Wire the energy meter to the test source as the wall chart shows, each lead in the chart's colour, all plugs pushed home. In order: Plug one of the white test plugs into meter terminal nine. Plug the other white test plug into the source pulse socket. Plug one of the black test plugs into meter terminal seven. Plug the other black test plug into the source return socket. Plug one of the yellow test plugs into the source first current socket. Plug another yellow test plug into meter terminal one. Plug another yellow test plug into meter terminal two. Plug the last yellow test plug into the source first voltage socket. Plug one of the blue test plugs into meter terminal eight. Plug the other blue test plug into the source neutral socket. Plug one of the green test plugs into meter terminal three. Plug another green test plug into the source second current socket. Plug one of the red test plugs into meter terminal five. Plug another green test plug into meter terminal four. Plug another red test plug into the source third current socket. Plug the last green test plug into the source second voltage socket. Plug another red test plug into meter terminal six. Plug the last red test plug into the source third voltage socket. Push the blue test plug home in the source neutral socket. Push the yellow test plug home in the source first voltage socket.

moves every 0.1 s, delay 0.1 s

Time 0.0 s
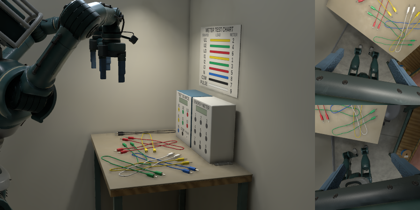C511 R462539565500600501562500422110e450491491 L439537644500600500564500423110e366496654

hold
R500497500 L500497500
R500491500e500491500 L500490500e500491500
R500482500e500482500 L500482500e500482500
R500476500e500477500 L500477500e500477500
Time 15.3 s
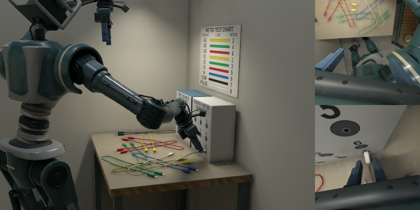C511 R547619616548587513526500403026e497564538 L449508626505599486501486401110e384469672

R457473508499489501500
R449478516499481501500
R447493525499472502500
R451508529499468502500
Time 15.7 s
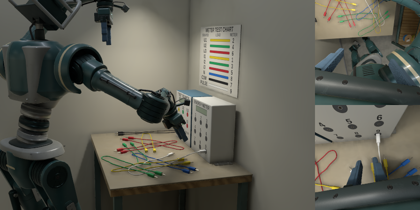C511 R528609621544587522546500411026e497558533 L449508626505599486501486401110e384469672

R465520525500475501500
R478526517500485501500
R489523509500493501500
R496515503
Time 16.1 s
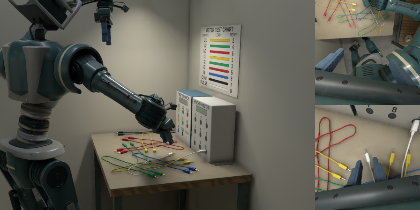C511 R514617630533588534571500430026e496563536 L449508626505599486501486401110e384469672

R500507500
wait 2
R500500500
R500501500
R502506501
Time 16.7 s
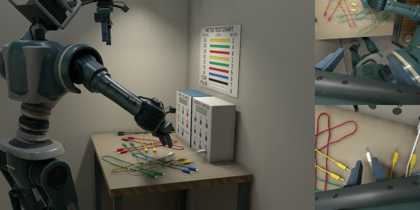C511 R514620630533588534572500430026e495565536 L449508626505599486501486401110e384469672

R503513501500499500500
R504518502500498500500
R504520503500497500500
R505518502
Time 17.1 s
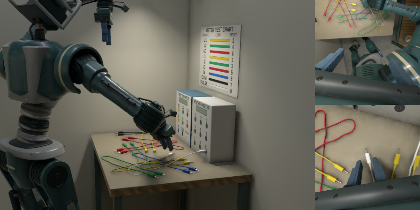C511 R515625631532588535573500431026e494567537 L449508626505599486501486401110e384469672

R504514501500498499500
R502509501
R501504501
R501501500
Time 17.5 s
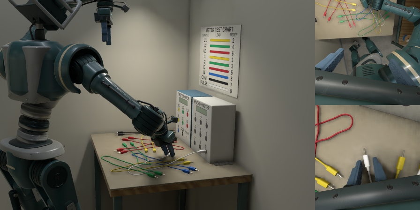C511 R517631631532588535575500433026e493570538 L449508626505599486501486401110e384469672

hold
R501501500500500500474
hold
hold
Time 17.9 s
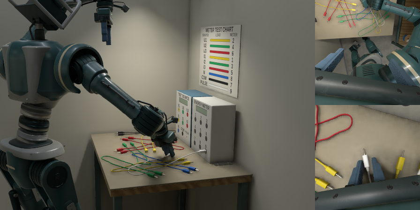C511 R517631631532588535575499433017e493570538 L449508626505599486501486401110e384469672

hold
hold
hold
R500494501
R499485502
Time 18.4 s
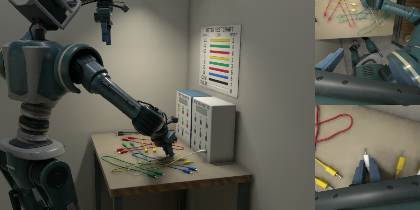C511 R517631631532588535575500434011e493570538 L449508626505599486501486401110e384469672

R499470506
R497459511500502500500
R496455524500509500500e509507528
R495459538500518501500e507523553
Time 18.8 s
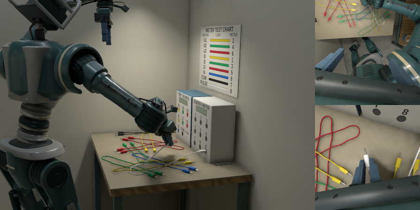C511 R516617635533588535573500431011e495567539 L449508626505599486501486401110e384469672

R499476550500528501500e500533577
R504496555500533500500e492530587
R512513554500529500500e487519578
R520524547500521500500
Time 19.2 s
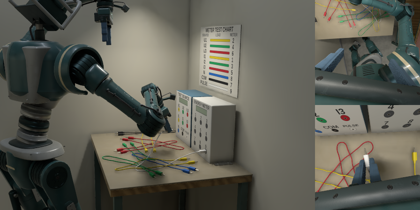C511 R516610657543588519540501408011e496579568 L449508626505599486501486401110e384470672

R525528532500511500500
R525526519
R520519510501500499500
R513512504
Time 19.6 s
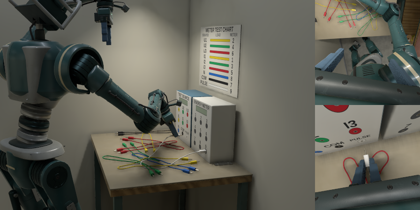C511 R526620669545588512526500403011e491581588 L449508626505599486501486401110e384469672

R507506501
hold
hold
hold
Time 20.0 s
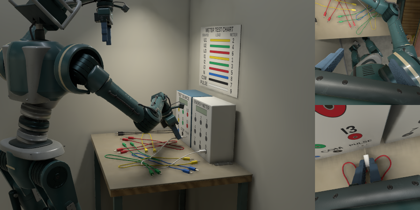C511 R529622670546588513526500404011e491581589 L449508626505599486501486401110e384469672

R500499502
R501498503500500499500
hold
R501500501
R504500501
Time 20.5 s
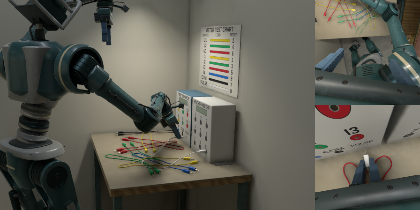C511 R529621671546588513526500404011e491580589 L449508626505599486501486401110e384469672

R507500502
R509500503
R511500503
R513500503
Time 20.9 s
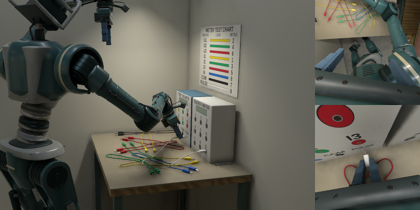C511 R531621671546588513527500404011e491580590 L449508626505599486501486401110e384469672

R514500503
R513501503
R513501503
hold
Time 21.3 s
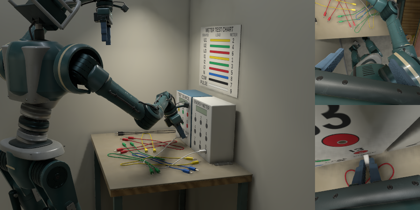C511 R534621672545588512527500404011e492578592 L448508626505599486501486401110e384469672

R511501503
R505501501
R499501499
R498501499
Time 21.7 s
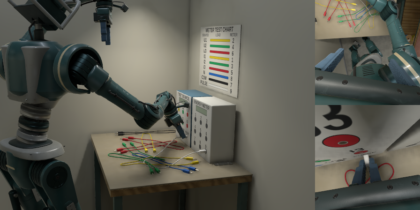C511 R534621672545588512527500404011e492578592 L448508626505599486501486401110e384469672

R498500499
hold
hold
R498500499500500500515
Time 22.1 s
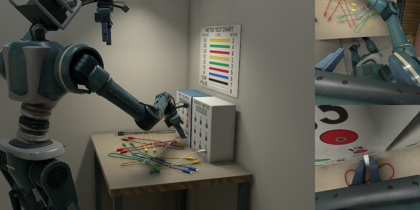C511 R534621672547588513527500404011e492579592 L449508626505599486501486401110e384469672

hold
hold
hold
R499500500
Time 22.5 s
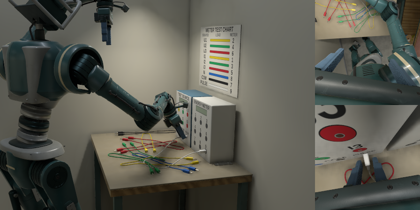C511 R534621672547587513527500404026e491579591 L449508626505599486501486401110e384469672

R495495499
R489490499
R477482503500499500500
R464478508499495500500e500499503
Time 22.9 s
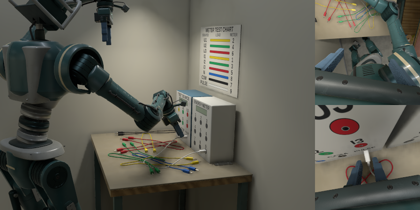C511 R530618672547587513527500404026e492579591 L449508626505599486501486401110e384469672

R452478516499481500500
R446481522498467500500
R449487524498458499500
R454491525499454499500
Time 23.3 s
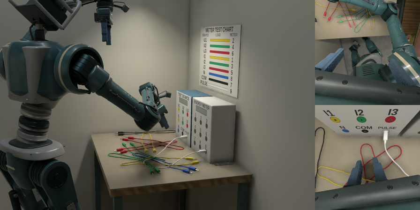C511 R509610679540588527558498419026e491579591 L449508626505599486501486401110e384469672

R459495524499453499500
R461497524499452498500
R463498523499453498500
R464500523500453498500
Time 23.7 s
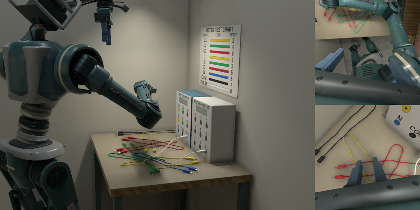C511 R492608690516588545597495476026e493577591 L449508626505599486501486401110e384469672

R465502524500452498500
R467503523501452498500
R467504523501453498500
R466506524502453498500
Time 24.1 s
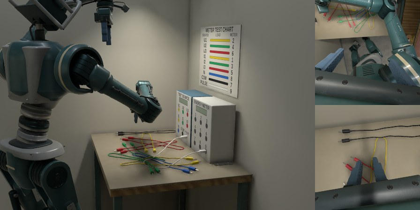C511 R477609700485588545589492544026e493573599 L449508626505599486501486401110e384469672

R465508525502453498500
R466512524502456498500
R470516522502465499500
R476519519502477499500
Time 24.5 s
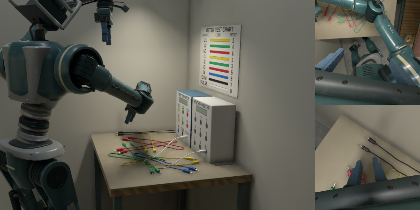C511 R462613710461588529543490590026e485568617 L449508626505599486501486401110e384469672

R485518512501489499500
R494514505
R500508501
hold
